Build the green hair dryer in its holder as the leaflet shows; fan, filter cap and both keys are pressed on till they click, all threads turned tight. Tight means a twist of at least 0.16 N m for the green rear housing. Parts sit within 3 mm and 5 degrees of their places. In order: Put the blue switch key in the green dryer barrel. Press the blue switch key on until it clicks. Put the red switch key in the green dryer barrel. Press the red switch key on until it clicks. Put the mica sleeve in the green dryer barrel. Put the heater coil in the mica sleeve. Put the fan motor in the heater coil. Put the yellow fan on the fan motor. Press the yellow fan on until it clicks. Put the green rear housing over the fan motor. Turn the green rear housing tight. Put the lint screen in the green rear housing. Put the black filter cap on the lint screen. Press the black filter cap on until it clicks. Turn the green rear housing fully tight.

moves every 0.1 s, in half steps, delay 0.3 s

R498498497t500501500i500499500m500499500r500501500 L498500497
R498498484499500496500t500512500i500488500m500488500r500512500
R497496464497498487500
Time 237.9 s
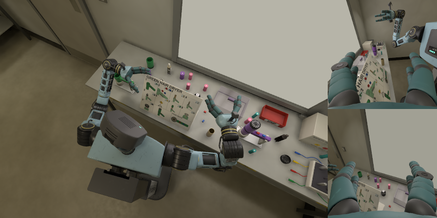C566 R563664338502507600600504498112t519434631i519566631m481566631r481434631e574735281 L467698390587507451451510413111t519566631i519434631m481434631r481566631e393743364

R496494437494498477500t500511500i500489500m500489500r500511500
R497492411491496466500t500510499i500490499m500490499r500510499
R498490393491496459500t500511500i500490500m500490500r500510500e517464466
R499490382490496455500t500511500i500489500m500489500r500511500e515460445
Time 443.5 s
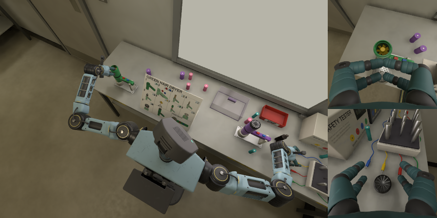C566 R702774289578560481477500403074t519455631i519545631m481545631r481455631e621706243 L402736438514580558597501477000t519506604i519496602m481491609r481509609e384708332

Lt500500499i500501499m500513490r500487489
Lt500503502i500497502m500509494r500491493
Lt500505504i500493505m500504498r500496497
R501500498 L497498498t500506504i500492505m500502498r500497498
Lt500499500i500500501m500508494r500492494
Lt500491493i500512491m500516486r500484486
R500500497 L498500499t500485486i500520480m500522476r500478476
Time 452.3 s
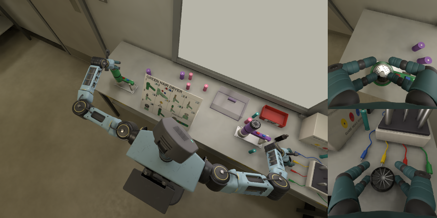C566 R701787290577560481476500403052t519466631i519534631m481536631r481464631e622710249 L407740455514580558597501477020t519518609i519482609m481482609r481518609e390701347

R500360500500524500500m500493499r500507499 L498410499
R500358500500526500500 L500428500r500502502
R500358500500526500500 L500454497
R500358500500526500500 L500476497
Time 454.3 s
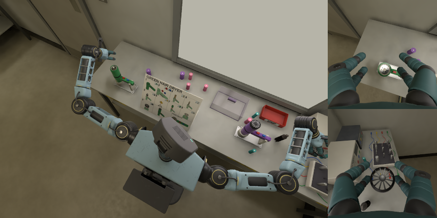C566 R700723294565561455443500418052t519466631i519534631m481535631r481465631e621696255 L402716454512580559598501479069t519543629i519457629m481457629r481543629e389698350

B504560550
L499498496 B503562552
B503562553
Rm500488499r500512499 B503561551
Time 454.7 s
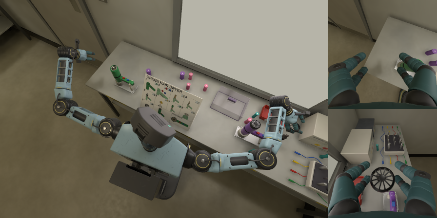C566 R677722330571560462453500412052t519466631i519534631m481535631r481465631e607696278 L362717454506580560600500490069t519543629i519457629m481457629r481543629e366698348

B503556547
B503549541
Rr500512498 B503539534
B502529525
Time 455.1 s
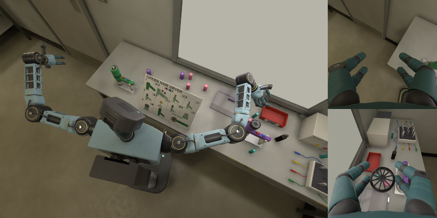C566 R643721370576560473467500406052t519466631i519534631m481535631r481465631e582696308 L313717444497580560600500506069t519543629i519457629m481457629r481543629e332698341

Rr500513498 B501517514
Rm500487498
hold
hold
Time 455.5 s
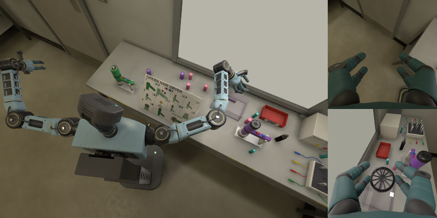C566 R620721391578560480476500403052t519466631i519534631m481535631r481465631e562697326 L284718435491580560599500515069t519543629i519457629m481457629r481543629e311698332

hold
hold
hold
Rm500486498r500513498
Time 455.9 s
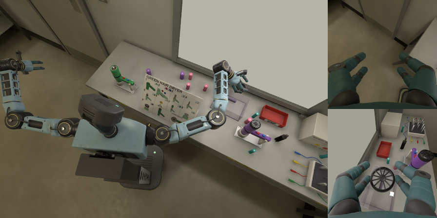C566 R620722391577560481476500403052t519466631i519534631m481535631r481465631e561697327 L285716434491580560599500515069t519543629i519457629m481457629r481543629e309698332

Rr500514497
hold
Rm500486497
hold
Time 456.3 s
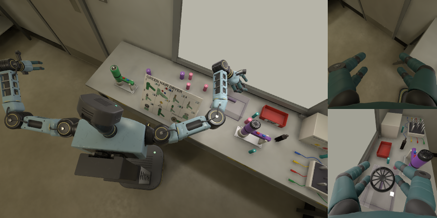C566 R619721392578560481476500403052t519466631i519534631m481535631r481465631e561696328 L284717434491580560599500515069t519543629i519457629m481457629r481543629e309698332

Rm500485497
hold
hold
R476496502500492500500
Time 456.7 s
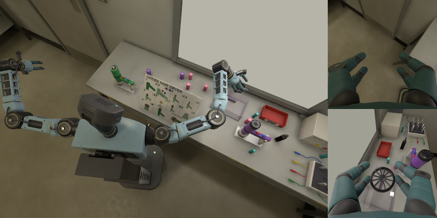C566 R620722392578560481476500403052t519466631i519534631m481535631r481465631e561696328 L284717434491580560599500515069t519543629i519457629m481457629r481543629e309698332

R448492506500482500500
R413488512500470500500r500515497
R387484515500462500500m500485497
R368484519500456500500
R360482521500452500500r500515498
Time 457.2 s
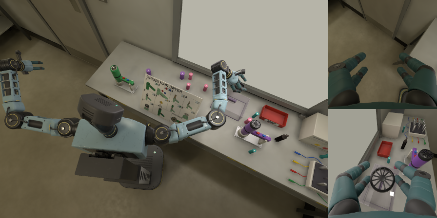C566 R617721392578560484480500402052t519466631i519534631m481535631r481465631e561697326 L284717435491580560599500515069t519543629i519457629m481457629r481543629e309698332

R359482522501452502500
R360482521499452503500
R360482521499452503500m500484498r500516498
R360482521498452501500
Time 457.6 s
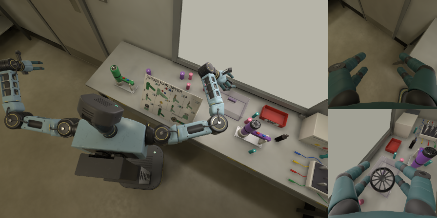C566 R597719397580559503503500400052t519466631i519534631m481535631r481465631e562697320 L284717434491580560599500515069t519543629i519457629m481457629r481543629e309698332

R359482522500452500500
R359482522500450500500
R360482521501450502500m500484497r500517497e492488530
R361482523499450503500e489484538
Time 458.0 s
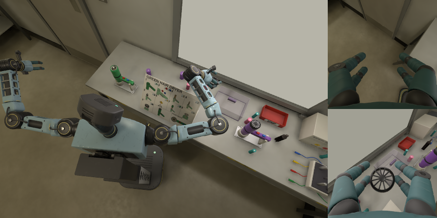C566 R574716401576560524530500405052t519466631i519534631m481534631r481465631e563697319 L284717434491580560599500515069t519543629i519457629m481457629r481543629e309698332

R361482523499450503500e486482545
R360484524498450501500e482484554
R360484524500450500500e480482555
R360486524500450500500
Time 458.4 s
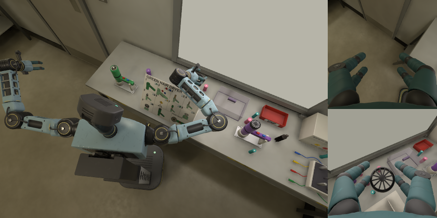C566 R551713406567560544555500417052t519466631i519534631m481535631r481465631e562695324 L284717434491580560599500515069t519543629i519457629m481457629r481543629e309698332

R361488523501450502500r500518497
R361490523501450502500
R361492523499450503500
R360494524501450502500m500483497
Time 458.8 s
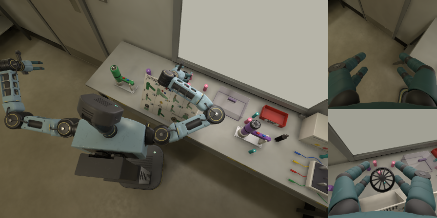C566 R527710411553560561576499435052t519466631i519534631m481534631r481465631e559692333 L284717435491580560599500515069t519543629i519457629m481457629r481543629e309698332

R360498524500450500500
R361500526500450500500
R361502526501450502500
R362506525501448502500r500519497e453496554
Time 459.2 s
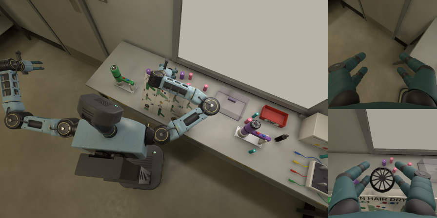C566 R504709416534560572591500458052t519466631i519534631m481535631r481465631e553690343 L284717434491580560599500515069t519543629i519457629m481457629r481543629e309698332

R362514525501448502500e449496552
R362522525501448502500r500519496e448504550
R364530524499448503500
R366536523499448503500
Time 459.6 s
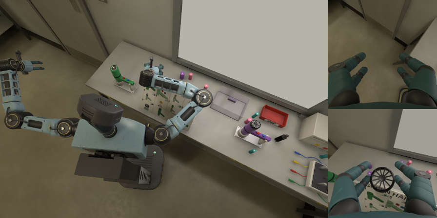C566 R481710421513560579599499484052t519466631i519534631m481535631r481465631e545690354 L284717435491580560599500515069t519543629i519457629m481457629r481543629e309698332

R369544523501448502500
R371550524501448502500r500519496
R371554524501450502500m500482496
R374554525501450502500
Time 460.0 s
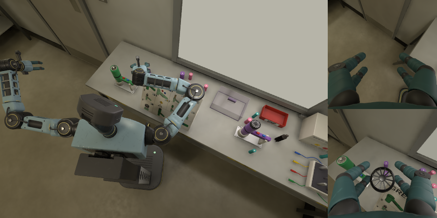C566 R458714426490561579599500513052t519466631i519534631m481535631r481465631e537691362 L284717435491580560599500515069t519543629i519457629m481457629r481543629e309698332

R376554524501450502500
R382552523501452502500
R402544518501460502500
R426532512504470503500r500520496
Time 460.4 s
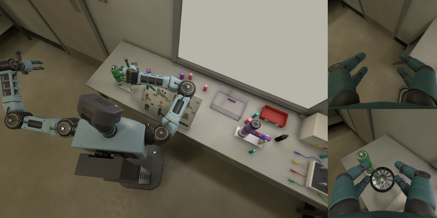C566 R436723431469561573592500539052t519466631i519534631m481535631r481465631e527695369 L284717434491580560599500515069t519543629i519457629m481457629r481543629e309698332

R457520506
R480508502m500481496
R495502498501496502500
hold
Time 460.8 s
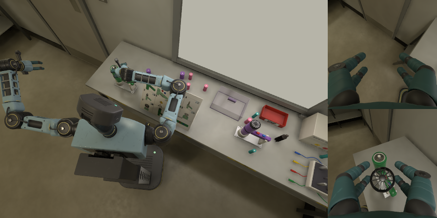C566 R419730435453561564580500560052t519466631i519534631m481535631r481466631e517700373 L284717435491580560599500515069t519543629i519457629m481457629r481543629e309698332

hold
hold
R502498499
hold
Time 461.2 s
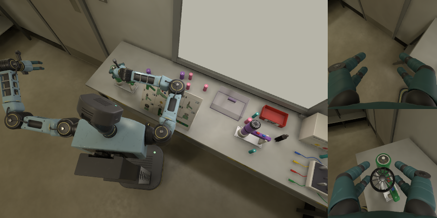C566 R416732435450560562578500563052t519466631i519534631m481535631r481466631e516701374 L284717434491580560599500515069t519543629i519457629m481457629r481543629e309698332

hold
Rm500480496
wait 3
Rr500521495
R503498496
hold
hold
R492500511m500479496
R481502527e466492510
R469506543
R461506549
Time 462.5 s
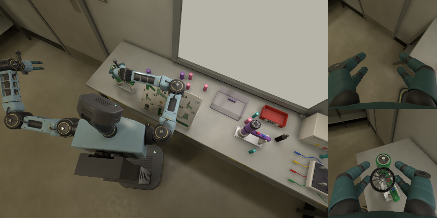C566 R416731435450560562578500563052t519466631i519534631m481535631r481466631e516701374 L284717435491580560599500515069t519543629i519457629m481457629r481543629e309698332

R459506553500500500500
R459506553
R465510545
R474516535
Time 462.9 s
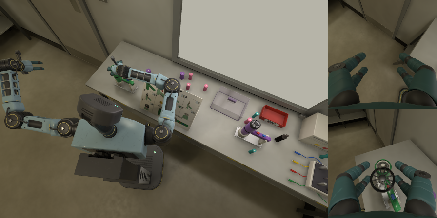C566 R411733443450560562578500563052t519466631i519534631m481535631r481466631e510700376 L284717435491580560599500515069t519543629i519457629m481457629r481543629e309698332

R485520522m500478496
R494520510
R498520501
R502516499
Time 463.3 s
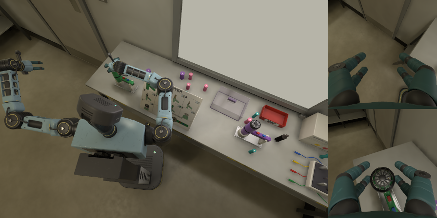C566 R405735450450561562578500563052t519466631i519534631m481535631r481466631e500701377 L284717435491580560599500515069t519543629i519457629m481457629r481543629e309698332

hold
R503506496
R503502496
hold
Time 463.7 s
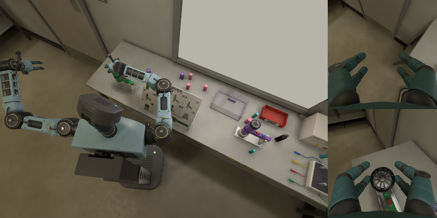C566 R404738451450560562578500563052t519466631i519534631m481535631r481466631e498703377 L284717435491580560599500515069t519543629i519457629m481457629r481543629e309698332

Rm500477495
Rr500521495
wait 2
Rt500493499i500507500m500485497r500514497
Rt500493500m500486498r500512498
Rm500487498r500511498
Rm500489498r500510498
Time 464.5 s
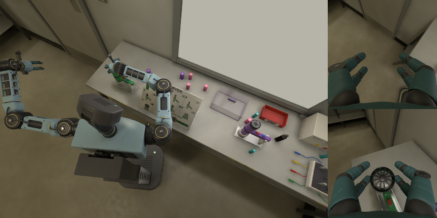C566 R404739451450560562578500563052t519466631i519534631m481535631r481466631e498703377 L284717435491580560599500515069t519543629i519457629m481457629r481543629e309698332

Rm500490499r500509499
Rm500491499r500508499
Rm500493499r500508499
Rm500494499r500506499
Rm500495499
Rm500496499r500504500
Rm500497500r500503500
Rm500498500r500502500
Rt500498500i500502500m500501500r500499500
Rm500502500r500498500
Rm500503500r500497500
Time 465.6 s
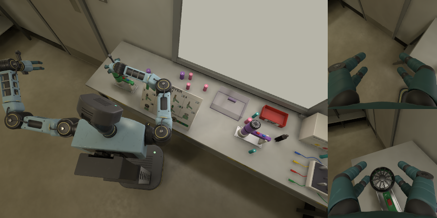C566 R404739451450560562578500563067t519458631i519541631m481536631r481463631e498703377 L284717435491580560599500515069t519543629i519457629m481457629r481543629e309698332

Rm500504500r500496500
Rm500505500r500495500
Rm500505500
R503492496r500497500
R503480496
R503472498
R502468499
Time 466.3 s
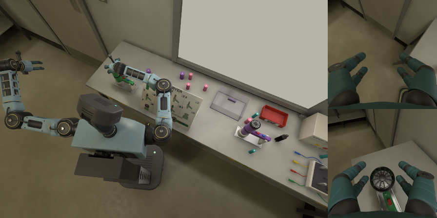C566 R404739451450560562578500563069t519457631i519542631m481541631r481459631e498703377 L284717435491580560599500515069t519543629i519457629m481457629r481543629e309698332

R502472499
hold
hold
hold
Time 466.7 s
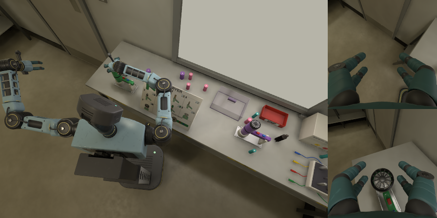C566 R404735451450560562578500563069t519457631i519542631m481543631r481457631e498702377 L284717435491580560599500515069t519543629i519457629m481457629r481543629e309698332

Rt500511500i500488500m500488500r500512500
R503498496
Rt500511500i500488500m500488500r500512500
Rt500512500i500488500m500488500r500512500
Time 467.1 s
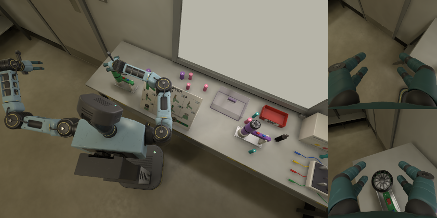C566 R404733452450560562578500563069t519457631i519542631m481543631r481457631e498701377 L284717435491580560599500515069t519543629i519457629m481457629r481543629e309698332

Rt500504499i500495499m500495499r500505499
Rt500516496i500477494m500477494r500523494
Rt500505500i500495500m500495500r500505500
Rt500502500i500499500m500499500r500501500
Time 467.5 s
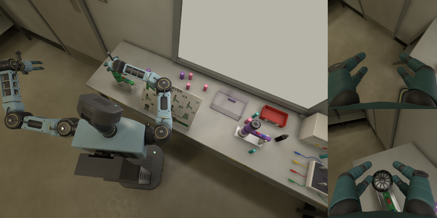C566 R404733451450560562578500563040t519472632i519528631m481529631r481472631e498701377 L284717435491580560599500515069t519543629i519457629m481457629r481543629e309698332

Rt500511497i500485495m500485495r500515495
Rt500499500i500503501m500503501r500497501
R503502496t500498501
R501510497m500509503
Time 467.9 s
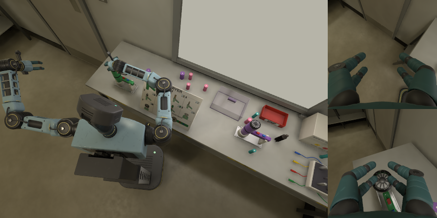C566 R404733451450560562578500563025t519479631i519520630m481520630r481480630e498701377 L284717435491580560599500515069t519543629i519457629m481457629r481543629e309698332

R501520497
R501524497r500498501
R503524496
Rm500502501r500498501
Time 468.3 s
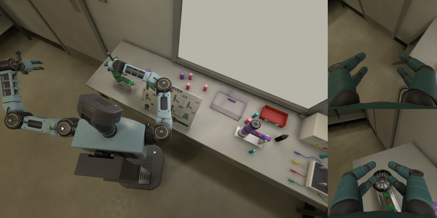C566 R404734451450560562578500563026t519479631i519521630m481521630r481479630e498701377 L284717434491580560599500515069t519543629i519457629m481457629r481543629e309698332

hold
Rr500497501
Rr500496501
R503522501
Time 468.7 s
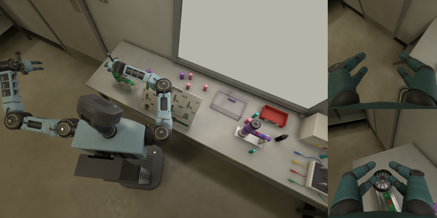C566 R404735451449559563578500563027t519478631i519522631m481521630r481480630e498702377 L284717434491580560599500515069t519543629i519457629m481457629r481543629e309698332

Rm500502502r500496502
Rr500495502
R503514501m500503502
R503506501
R503496501r500495502
R502482499m500504502
R503470496m500505501
R502458492500500500500t500494500i500506500m500508500r500492500
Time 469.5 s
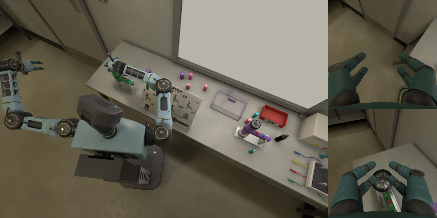C566 R404735451450560562578500563027t519478631i519522631m481520631r481479631e498702377 L284717434491580560599500515069t519543629i519457629m481457629r481543629e309698332

R508456486t500482500i500518501m500517499r500484499
R511456482t500471500i500529501m500527499r500474499
R517460477t500464500i500537500m500535499r500466499
R522462469t500473500i500531499m500530499r500471499
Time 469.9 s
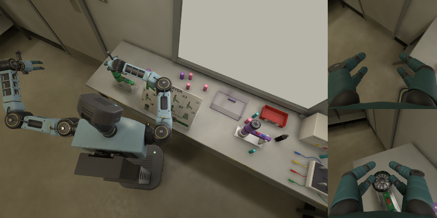C566 R404731451450561562578500563029t519477631i519522631m481525632r481474633e498700377 L284717435491580559599500515069t519543629i519457629m481457629r481543629e309698332

R526464460t500483499
R530466456
R529464454
R531464453
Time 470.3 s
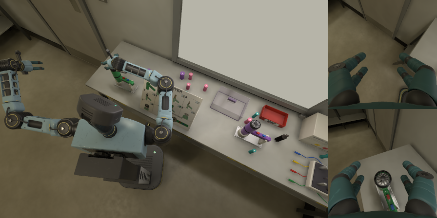C566 R406724448450560562578500563100t519441632i519557632m481557632r481443632e501696377 L284717435491580560599500515069t519543629i519457629m481457629r481543629e309698332

R530464456
R530466456
R528468459
R525470463
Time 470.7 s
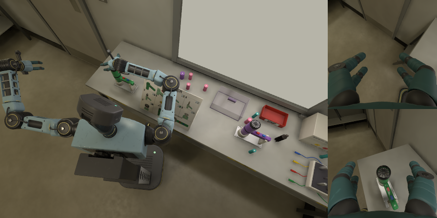C566 R411719441450560562578500563112t519434631i519566631m481566631r481434631e508693376 L284717434491580560599500515069t519543629i519457629m481457629r481543629e309698332

R521474468
R518478471
R515484478
R511488482
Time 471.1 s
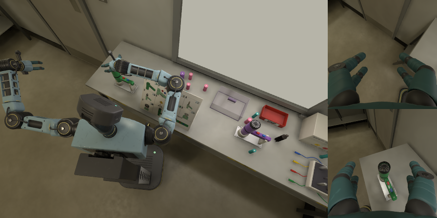C566 R415713435450560562578500563112t519434631i519566631m481566631r481434631e514691374 L284717435491580560599500515069t519543629i519457629m481457629r481543629e309698332

R508492489
hold
hold
hold
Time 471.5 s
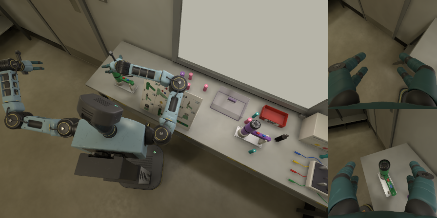C566 R417711431450560562578500563112t519434631i519566631m481566631r481434631e517689373 L284717434491580560599500515069t519543629i519457629m481457629r481543629e309698332

hold
Lt500504501i500496501m500496501r500503501
Lt500511502i500489502m500489502r500511502
Lt500516502i500482502m500482502r500518502
Lt500519501i500481501m500481501r500520501
Li500486500m500486500
